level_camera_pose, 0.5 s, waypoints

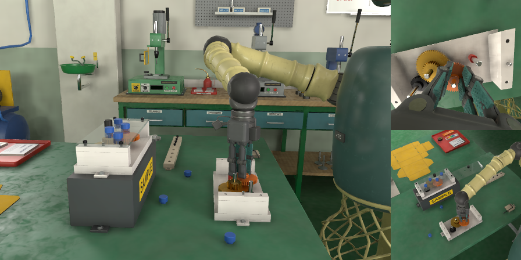R 133 347 921, 0 100 0, 52 0 85, 23. Base. Camera 1271, 0 25 97, 100 -2 0
R533587480500600500552500585023 B500500500

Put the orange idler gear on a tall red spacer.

R533587480500600500552500585034 B501500500
